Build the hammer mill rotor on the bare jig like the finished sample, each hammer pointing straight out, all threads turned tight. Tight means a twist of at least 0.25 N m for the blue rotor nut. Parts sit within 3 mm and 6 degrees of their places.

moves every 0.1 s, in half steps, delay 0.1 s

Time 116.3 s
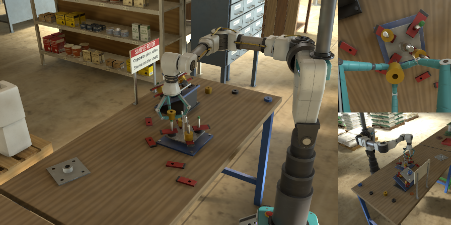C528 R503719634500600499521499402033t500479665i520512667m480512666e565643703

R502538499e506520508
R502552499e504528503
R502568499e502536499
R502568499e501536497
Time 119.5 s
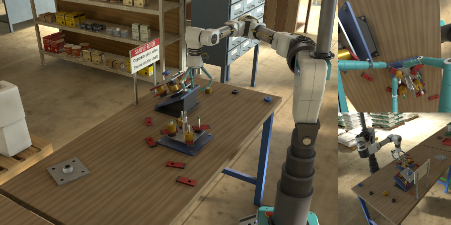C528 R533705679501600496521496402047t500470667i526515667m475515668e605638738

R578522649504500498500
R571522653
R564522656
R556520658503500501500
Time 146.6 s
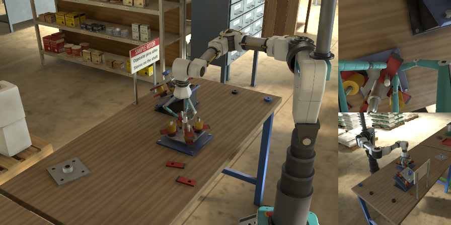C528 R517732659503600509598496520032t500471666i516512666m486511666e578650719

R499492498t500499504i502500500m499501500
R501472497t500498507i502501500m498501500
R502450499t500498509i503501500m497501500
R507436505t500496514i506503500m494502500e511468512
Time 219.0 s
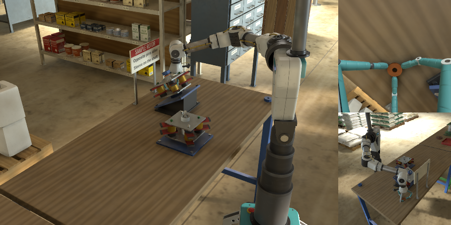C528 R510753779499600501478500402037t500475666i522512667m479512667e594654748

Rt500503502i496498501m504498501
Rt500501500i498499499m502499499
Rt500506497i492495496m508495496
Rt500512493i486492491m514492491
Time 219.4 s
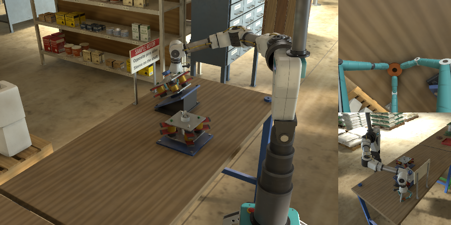C528 R510753779499600500478500402032t500477666i520511667m481511667e594654748

Rt500513493i484491491m516491491
Rt500511495i484491492
Rt500510497
R504500494
R504492494
R504482496
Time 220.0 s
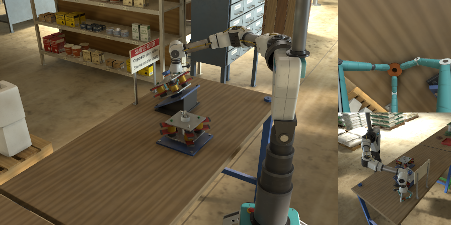C528 R509753779499600500478500402030t500480664i519511666m481510666e594655748

R503470496
R503442496i484491492m517493491
R502406495
R502372495
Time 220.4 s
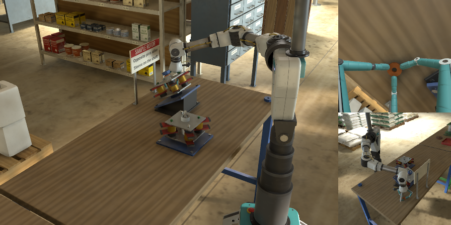C528 R510750779500600500478500402030t500479665i519511666m481509666e595653749

R503348492500498500500e511454508
R503332487e510450506
R504326482e504450504
R503324471500496500500e505454502
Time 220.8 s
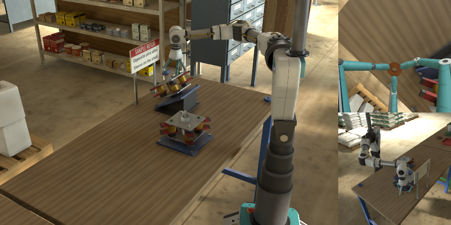C528 R510728778499600500479500402030t500479665i519511666m481509666e599646751

R505326462e500456500
R505340444499496498500e495460498
R507362420499496498500i483492492m518494491e499466498
R507400391499494498500e504474500
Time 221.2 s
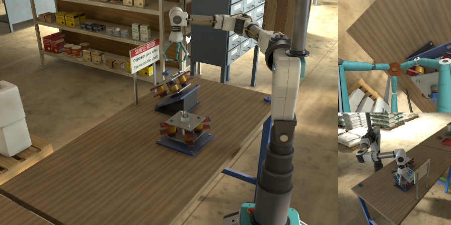C528 R510701773499600500480500402030t500479665i519511666m481509666e601639751

R508446366499494498500
R511484344500494500500
R512508333500494500500
R511518326500494500500
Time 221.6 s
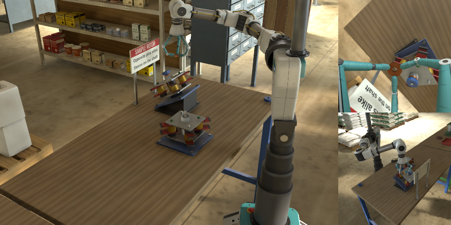C528 R511690754499600500483500401030t500480665i519511666m482510666e602636751

R511522324497494499500
R511522324497494499500e474500493
R511522324497494499500
R511522324497492499500
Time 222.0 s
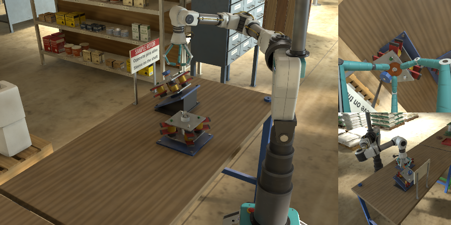C528 R513693727499600501487501401030t500480665i519511666m482510666e600637751

R513524323
R511522324497494499500e435500479
R511522324500494500500i482492490m518495491e422498470
R512520326500494500500e415500465
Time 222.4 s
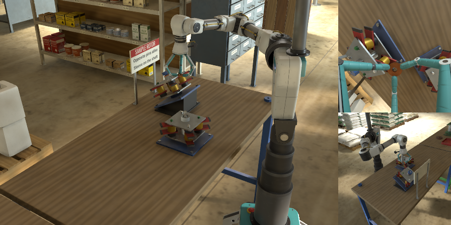C528 R514697699500600500490500401030t500480665i519511666m482510666e591637748

R511520324e405498454
R512522326497496499500
R511522324497496499500
R513524327
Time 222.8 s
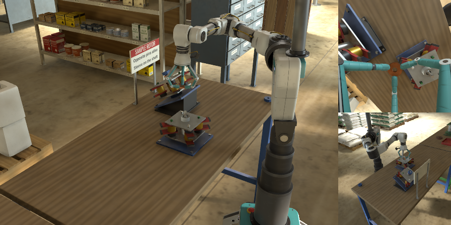C528 R516701672499600501493501400030t500480665i519512666m482510666e576636741

R511526331e397504420
R510528356498498501500e412508424
R509530390
R508530431
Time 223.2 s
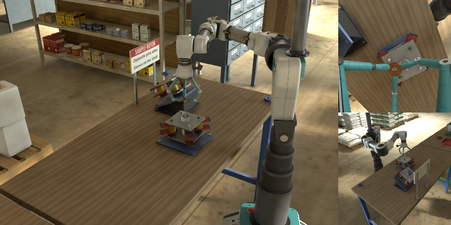C528 R518705646500600500494500400030t500480665i519512666m482510666e558637727

R505528466
R503520485
hold
hold
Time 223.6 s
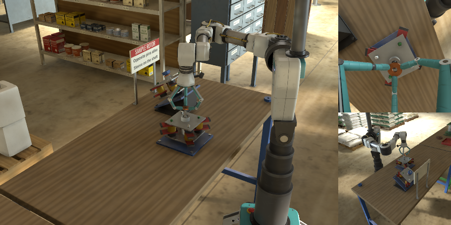C528 R519710637500600500495500400030t500480665i519512666m482510666e553639722

Rt500508496m519495491
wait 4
R502500499
hold
hold
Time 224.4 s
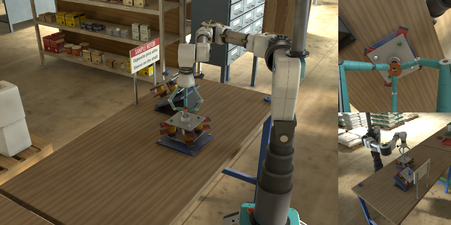C528 R519711637500600499495499400030t500480665i519512666m482510666e553640722

hold
R501502497511500499500
R499508498517500498500
R498512496520500499500
R499518498
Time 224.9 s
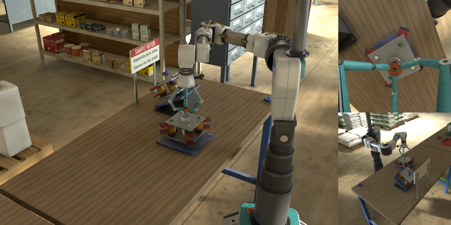C528 R519711638500600503495503400030t500480665i519512666m482510666e551640720

R499526498
R502534499t500507497m520496491
R502536499
R503532496
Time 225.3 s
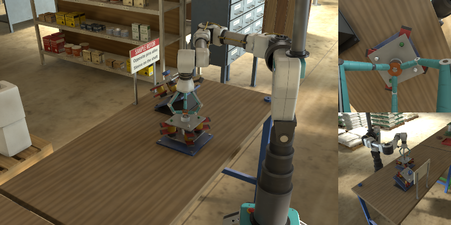C528 R518715638500600509495509401030t500480665i520512666m482510666e549641718

R501522497
hold
hold
hold
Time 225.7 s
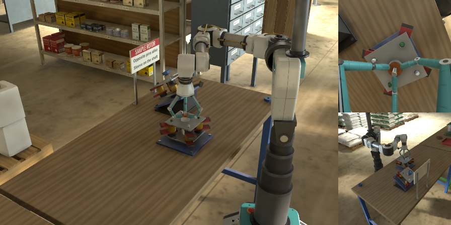C528 R518719638500600509495509401030t500480665i520511666m482511666e549643718

R502500499t500505498i485494493m514496494
Rt500502499i495498498m505499498
R502498499t500499500i500500501m500500501
R502494499t500498500i501501500m499501500
R503476505t500497500i502501500m498501500
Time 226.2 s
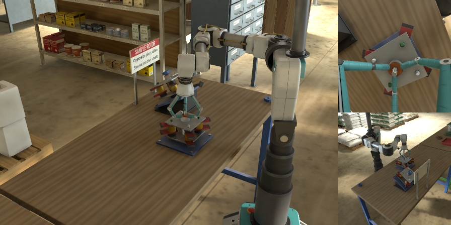C528 R518719638500600509495509401031t500480665i520512667m482511667e549643718

R505456520500496500500t500497500i502501500m498502500
R514442554496484500500t500494501i505503501m494504500
R519442587490470498500t500492507i506503506m492504506
R522452596486462498500t500493507i505503506
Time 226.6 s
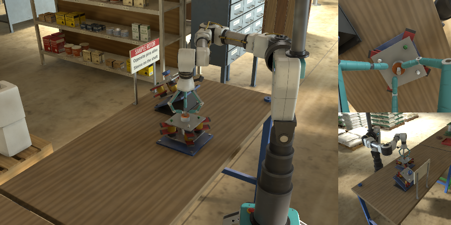C528 R519713643500600508499508400041t500474666i524514667m477514667e552641721

R518464585486460498500t500496505e596490584
R514476554490470498500
hold
hold
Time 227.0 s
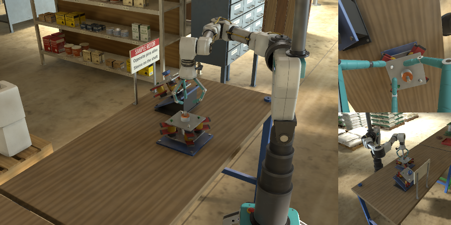C528 R522708655500600500518500402052t500468672i528516673m472516673e566639734

hold
hold
hold
B499500497
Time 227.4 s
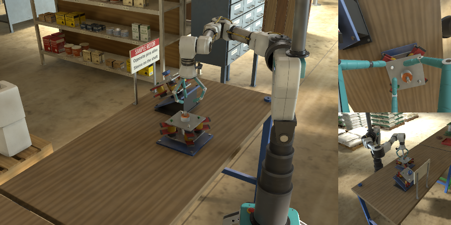C528 R522708656500600500520500402052t500468672i528516673m472516673e567639735

B497500488
B494502476
B491503463
B489504451
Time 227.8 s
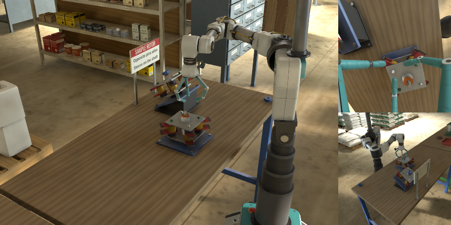C528 R526708660500600500515500401052t500468672i528516673m472516673e572638736

B486505441
B484507433
B483507428
B482508424
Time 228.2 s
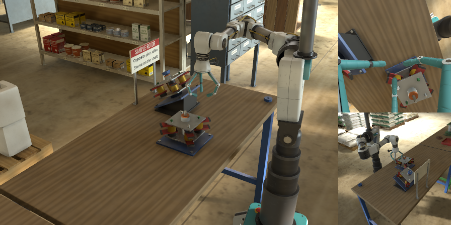C528 R543708673500600500497500400052t500468672i528516673m472516673e600638740

B482508422
B482507423
B483507427
B484506433
